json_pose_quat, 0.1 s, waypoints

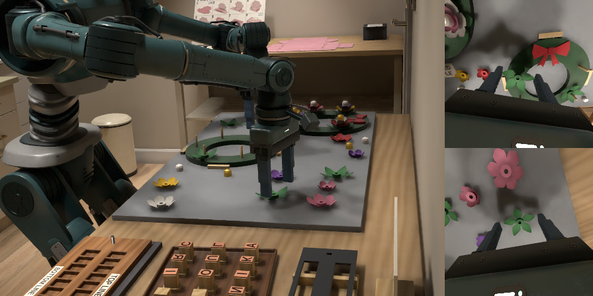R 512 -215 43, 0 0 -100, -33 -94 0, 76. L 410 137 73, 0 0 -100, -33 -94 1, 66. Base. Camera 702 -1291 453, -25 92 -29, 97 24 -7
{"right": {"position": [0.512, -0.215, 0.043], "rotation": [0.000, -0.986, 0.169, 0.000], "gripper": 0.076}, "left": {"position": [0.410, 0.137, 0.073], "rotation": [0.003, 0.986, -0.169, -0.001], "gripper": 0.066}, "base": [0.000, 0.000, 0.000]}

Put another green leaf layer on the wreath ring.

{"right": {"position": [0.512, -0.215, 0.031], "rotation": [0.000, -0.986, 0.164, -0.001], "gripper": 0.073}, "left": {"position": [0.410, 0.138, 0.071], "rotation": [0.000, 0.987, -0.162, -0.001]}, "base": [0.000, -0.001, 0.000]}
